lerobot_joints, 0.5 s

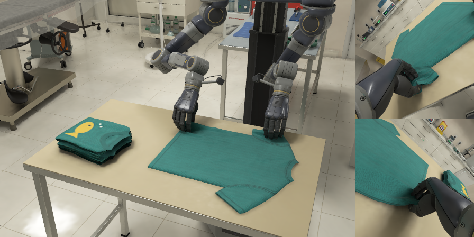R joints 57 46 -94 110 16 -75 51, 480 -155 16, 5 0 -100, 100 0 5, 23, tips 15 27 125, 21 65 126, 4 65 126, -13 65 122, -27 66 109. L joints -103 27 104 121 -19 -74 -13, 411 134 16, 3 -1 -100, -100 0 -3, 21, tips 15 -29 125, 21 -65 126, 3 -65 126, -12 -65 122, -28 -66 110. Torso joints 517. Base. Camera 1663 326 729, -81 -36 -47, -40 92 -1
{"right_j1.pos": 57.2, "right_j2.pos": 45.9, "right_j3.pos": -94.4, "right_j4.pos": 109.5, "right_j5.pos": 16.3, "right_j6.pos": -74.7, "right_j7.pos": 51.2, "right_grip.pos": 24, "right_thumb_x.pos": 14.8, "right_thumb_y.pos": 27.4, "right_thumb_z.pos": 124.7, "right_index_x.pos": 21.5, "right_index_y.pos": 65.4, "right_index_z.pos": 126.4, "right_middle_x.pos": 4.1, "right_middle_y.pos": 65.2, "right_middle_z.pos": 125.8, "right_ring_x.pos": -12.8, "right_ring_y.pos": 64.9, "right_ring_z.pos": 121.8, "right_little_x.pos": -27.4, "right_little_y.pos": 66.3, "right_little_z.pos": 108.8, "left_j1.pos": -103.1, "left_j2.pos": 26.8, "left_j3.pos": 104.0, "left_j4.pos": 121.4, "left_j5.pos": -18.7, "left_j6.pos": -74.3, "left_j7.pos": -13.1, "left_grip.pos": 22, "left_thumb_x.pos": 15.0, "left_thumb_y.pos": -29.3, "left_thumb_z.pos": 124.7, "left_index_x.pos": 21.2, "left_index_y.pos": -65.2, "left_index_z.pos": 125.6, "left_middle_x.pos": 3.4, "left_middle_y.pos": -65.1, "left_middle_z.pos": 125.7, "left_ring_x.pos": -12.3, "left_ring_y.pos": -64.7, "left_ring_z.pos": 121.6, "left_little_x.pos": -27.6, "left_little_y.pos": -66.3, "left_little_z.pos": 109.6, "t1.pos": 517.3, "forward.pos": 0.0, "left.pos": 0.0, "turn_left.pos": 0.0}

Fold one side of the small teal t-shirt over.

{"right_j1.pos": 57.2, "right_j2.pos": 45.8, "right_j3.pos": -94.5, "right_j4.pos": 109.5, "right_j5.pos": 16.3, "right_j6.pos": -74.9, "right_j7.pos": 51.2, "right_grip.pos": 0, "right_thumb_x.pos": 17.0, "right_thumb_y.pos": 48.7, "right_thumb_z.pos": 118.4, "right_index_x.pos": 20.3, "right_index_y.pos": 50.6, "right_index_z.pos": 122.5, "right_middle_x.pos": 4.1, "right_middle_y.pos": 59.1, "right_middle_z.pos": 123.8, "right_ring_x.pos": -12.8, "right_ring_y.pos": 56.9, "right_ring_z.pos": 121.8, "right_little_x.pos": -27.6, "right_little_y.pos": 58.1, "right_little_z.pos": 108.8, "left_j1.pos": -102.8, "left_j2.pos": 26.8, "left_j3.pos": 103.7, "left_j4.pos": 121.1, "left_j5.pos": -18.9, "left_j6.pos": -74.4, "left_j7.pos": -13.1, "left_grip.pos": 0, "left_thumb_x.pos": 16.0, "left_thumb_y.pos": -44.6, "left_thumb_z.pos": 120.2, "left_index_x.pos": 21.2, "left_index_y.pos": -57.6, "left_index_z.pos": 123.6, "left_middle_x.pos": 4.4, "left_middle_y.pos": -60.3, "left_middle_z.pos": 123.6, "left_ring_x.pos": -12.3, "left_ring_y.pos": -58.6, "left_ring_z.pos": 121.6, "left_little_x.pos": -27.6, "left_little_y.pos": -60.3, "left_little_z.pos": 109.6, "t1.pos": 516.6, "forward.pos": -0.1, "left.pos": 0.1, "turn_left.pos": 0.0}
